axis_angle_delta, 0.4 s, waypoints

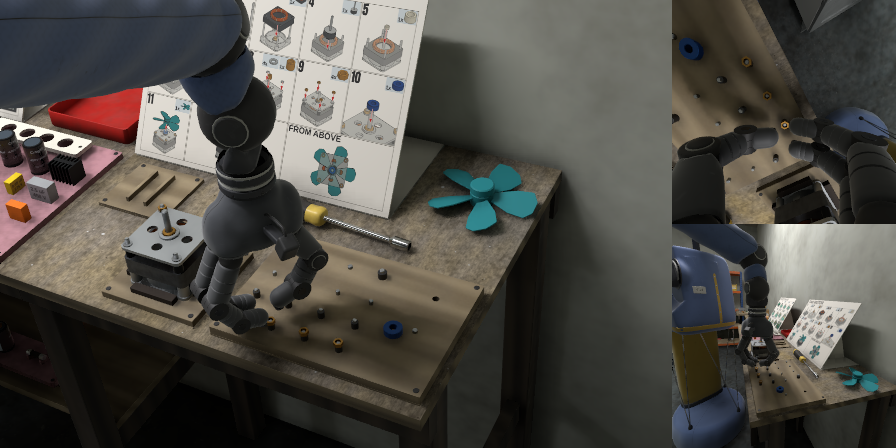R 722 -111 23, -1 0 -100, -91 -41 1, 12, tips 0 -18 158, 15 15 160, -15 17 161. Camera 787 -917 766, 2 79 -62, 99 -9 -7

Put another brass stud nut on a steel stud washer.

position: -0.1 0.0 -0.8; rotation: 0.18 0.11 0.98 0.3; gripper: 1.2; thumb: 0.0 -0.1 0.0; index: 0.0 0.0 0.0; middle: 0.0 0.0 0.0
